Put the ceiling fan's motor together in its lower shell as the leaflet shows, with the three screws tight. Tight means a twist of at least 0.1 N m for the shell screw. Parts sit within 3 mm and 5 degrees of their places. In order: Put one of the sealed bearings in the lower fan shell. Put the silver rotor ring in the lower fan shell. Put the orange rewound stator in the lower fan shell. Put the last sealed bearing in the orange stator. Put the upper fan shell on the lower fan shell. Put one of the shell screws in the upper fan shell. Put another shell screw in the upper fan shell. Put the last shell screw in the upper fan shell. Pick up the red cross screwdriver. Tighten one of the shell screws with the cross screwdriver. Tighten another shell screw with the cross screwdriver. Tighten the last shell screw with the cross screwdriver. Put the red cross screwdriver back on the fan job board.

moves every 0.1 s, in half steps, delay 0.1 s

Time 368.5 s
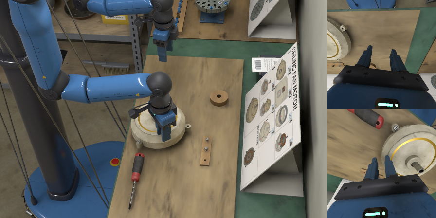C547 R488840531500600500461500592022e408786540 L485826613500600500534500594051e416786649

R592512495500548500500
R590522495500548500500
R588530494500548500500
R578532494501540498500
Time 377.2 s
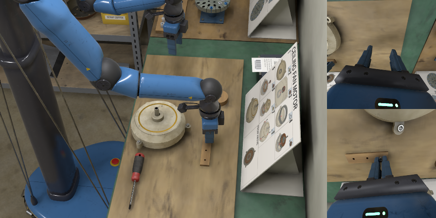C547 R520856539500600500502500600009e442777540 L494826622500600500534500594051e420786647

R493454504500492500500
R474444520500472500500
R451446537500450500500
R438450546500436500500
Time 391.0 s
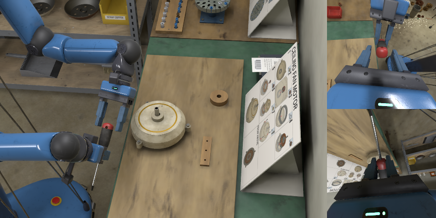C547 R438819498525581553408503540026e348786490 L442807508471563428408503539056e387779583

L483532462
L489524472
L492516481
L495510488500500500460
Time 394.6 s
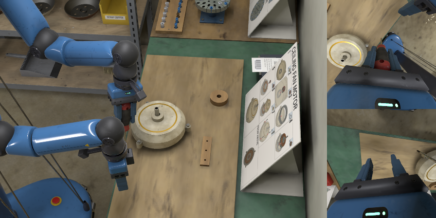C547 R453831481500600502486498599052e374783487 L456813526493598483412485454033e393775575

L522496535528458495500
R500500500498502499500 L518498527520466495500
L510506517514478495500
L505512512509488498500
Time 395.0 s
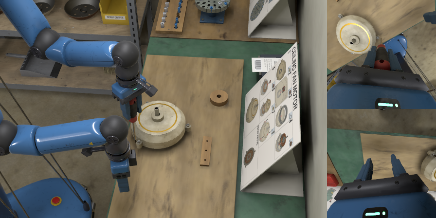C547 R454831481500600500489500599052e375783487 L460813532499600498427498432033e394774573

L503508505504494499500
hold
hold
hold
L502500507
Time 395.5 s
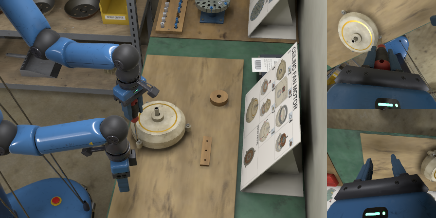C547 R454831481500600500489500599052e375783487 L461814532500600500429500430033e395774573

L505502512498500499500
hold
L499502502
L500506500
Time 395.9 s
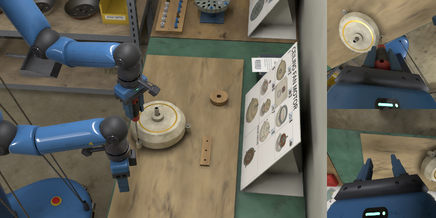C547 R454831481500600500489500599052e375783487 L461814534500600499429499430033e394774574

L500510500
L498508499
hold
hold
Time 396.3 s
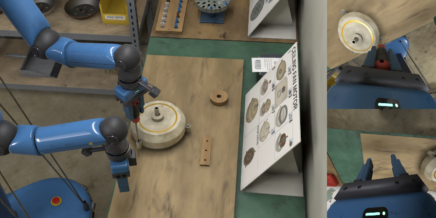C547 R454831481500600500489500599052e375783487 L461816534500600499429499430033e394774574

L500500500
L500500500500504500500
L500502500500528500500
L500504500500556500500
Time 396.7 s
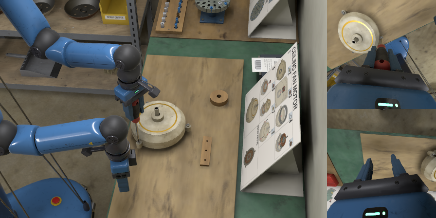C547 R454831481500600500489500599052e375783487 L461816534500600499426499433033e394774574

L500504500500584500500
L500504500501604498500
L500504500500614500500
L500504500498616499500
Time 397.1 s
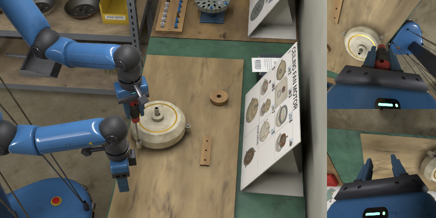C547 R453831481500600500489500599052e375783487 L461816534500600500400500494033e395774574

L500504500498616499500
L500504500498614499500
L500504500498614499500
L500504500499616498500
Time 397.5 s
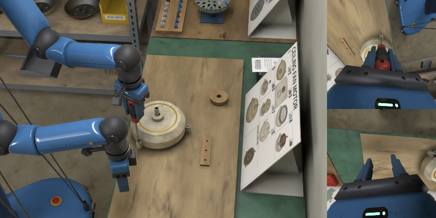C547 R453831481500600500489500599052e375783487 L461816534499600500432500573033e395774574

L500504500499616498500
L501504498500616500500
L501504498500616500500
L500504500498606499500
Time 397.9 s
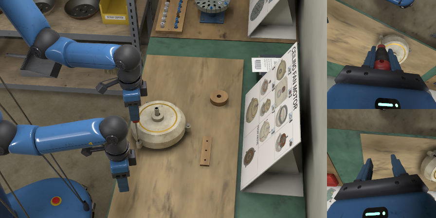C547 R453831481500600500489500599052e375783487 L461816534499600501513500599033e395774574

L500504500498566499500
L499504498498524499500
hold
hold
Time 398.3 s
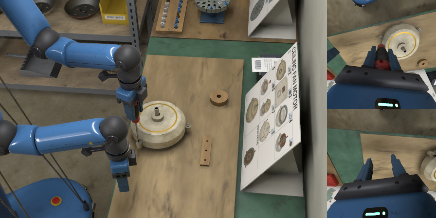C547 R453831481500600500489500599052e375783487 L461816534500600500551500586033e394774574

L501506498500548500500
L500508500500598500500
L500508500498614499500
L500508500498614501500
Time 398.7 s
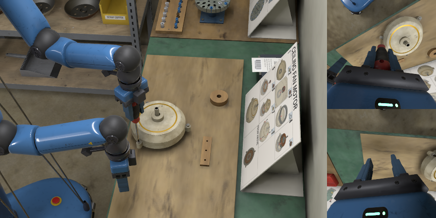C547 R453831481500600500489500599052e375783487 L461816534500600501585500553033e394774574

L500508500500614500500
L498508499500616500500
L498508499500616500500
L498508499500616500500
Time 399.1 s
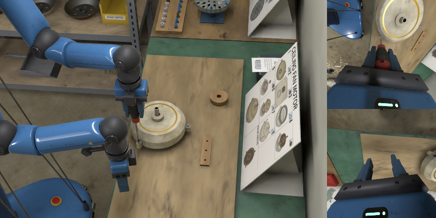C547 R453831481500600500489500599052e375783487 L461816534501600501595500468033e394774574

L500508500500614500500
L500506500499614502500
L499506502498616501500
L498506501498614499500
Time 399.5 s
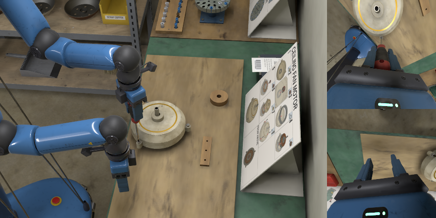C547 R453831481500600500489500599052e375783487 L461816534500600500536500407033e394774574

L498500499500596500500
L498494499500566500500
L500494500500494500500
L500496500499422502500
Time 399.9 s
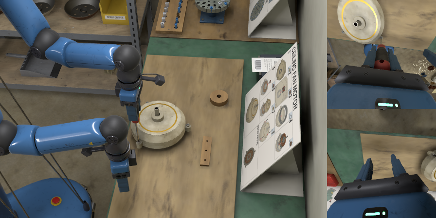C547 R454831481500600500489500599052e375783487 L461816534500600499479500402033e394774574

L500496500499392502500
L498498501502386501500
L500498500502386501500
L500500500500386500500
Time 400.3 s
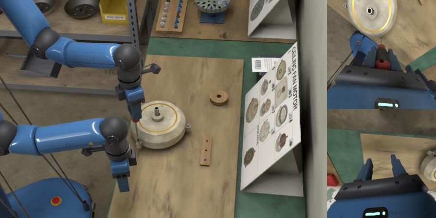C547 R454831481500600500489500599052e375783487 L461815534500600500557500418033e394774574

L500500500500386500500
L498500499499386502500
L498498499499386502500
L500498500502386501500
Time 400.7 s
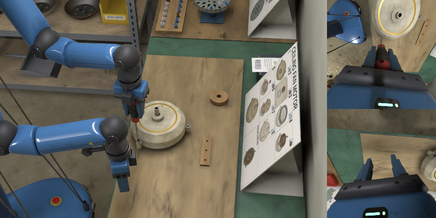C547 R454831481500600500489500599052e375783487 L461816534500600500600500492033e394774574

L500498500502388501500
L500498500500386500500
L500500500500386500500
L500500500499386502500
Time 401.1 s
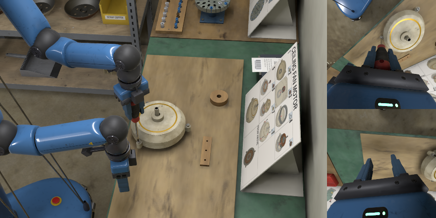C547 R454831481500600500489500599052e375783487 L461815534500600500570500571033e395774574

L500498500499386502500
L500498500500386500500
L498498499500386500500
L498498499500386500500
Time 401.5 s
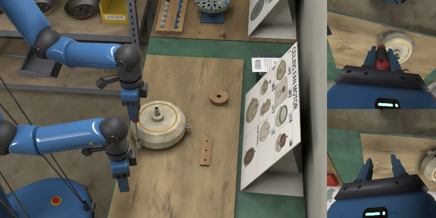C547 R454831481500600500489500599052e375783487 L461815534499600500490500599033e395774574

L500500500500386500500
L500500500500386500500
L499500502501386502500
L499500502501392502500
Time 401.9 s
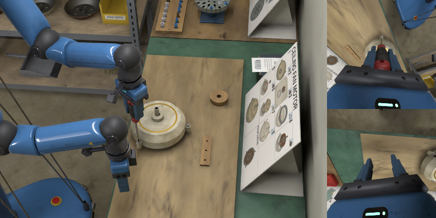C547 R454831481500600500489500599052e375783487 L461815534500600499417500555033e395774574

L500506500500412500500
L498510499501446498500
L498508499501518498500
L500506500498584499500
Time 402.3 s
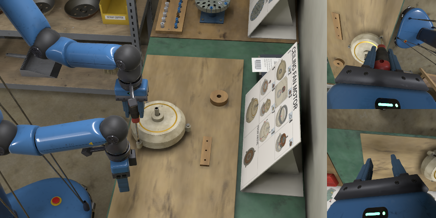C547 R453831481500600500489500599052e375783487 L461816534500600499400500508033e394774574

L500506500500610500500
L500506500500616500500
L500506500500618500500
L500506500498616499500
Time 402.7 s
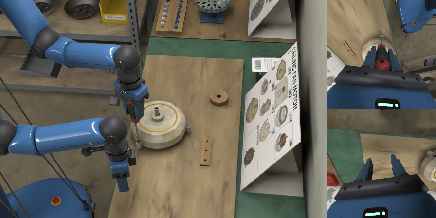C547 R453831481500600500489500599052e375783487 L461816534499600500437500578033e394774574

L500506500498616499500
L500506500498616499500
L500506500498616499500
L498506499500618500500
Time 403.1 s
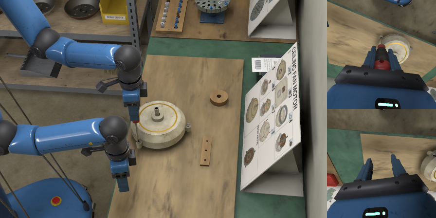C547 R453831481500600500489500599052e375783487 L461816534499600500520500598033e395774574

L499506498500618500500
L498506499498618499500
L498506499498616499500
L498506499498616499500
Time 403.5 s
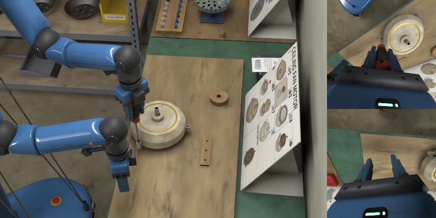C547 R453831481500600500489500599052e375783487 L461816534500600500588500547033e394774574

L500506500500618500500
L500506500500618500500
L498506499500616500500
L498506499500616500500
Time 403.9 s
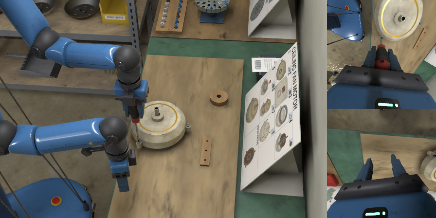C547 R453831481500600500489500599052e375783487 L461816534500600500592500462033e394774574

L498506499500618500500
L500506500498618501500
L500506500498616501500
L498506499500608500500
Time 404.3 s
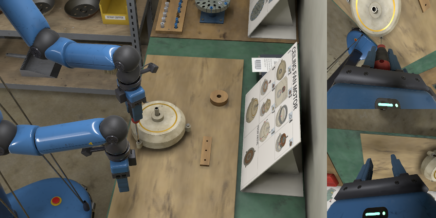C547 R453831481500600500489500599052e375783487 L462816534500600500529500404033e394774574

L498506499500568500500
hold
L498506499500506500500
hold
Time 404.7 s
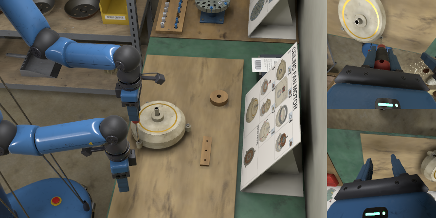C547 R453831481500600500489500599052e375783487 L461816534500600500490500401033e394774574

L499506502499506502500
L499500502498524501500
L498494499498532499500
L498494499500480500500
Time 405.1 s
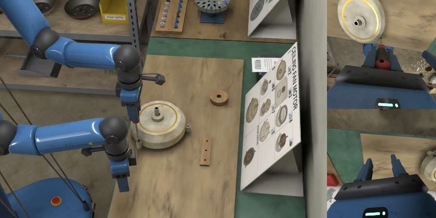C547 R454831481500600500489500599052e375783487 L461816534500600499479499402033e394775574

L500494500499418502500
L500498500499392502500
L498498499502386501500
L498500499502386501500
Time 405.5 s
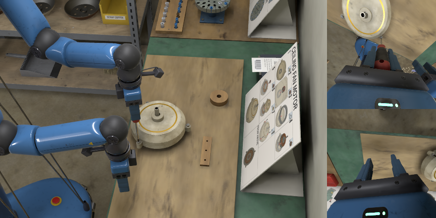C547 R454831481500600500489500599052e375783487 L461816534500600499538499407033e394774574

L500500500500386500500
L499500502499386502500
L499498502501386502500
L500498500502386501500
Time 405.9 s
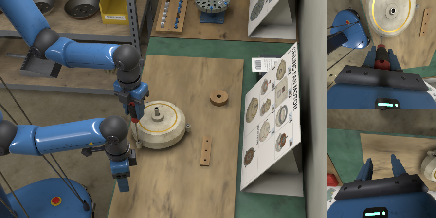C547 R454831481500600500489500599052e375783487 L461816534500600500595500470033e394774574

L499498498500386500500
L498500499500386500500
L499500502499388502500
L500498500499386502500
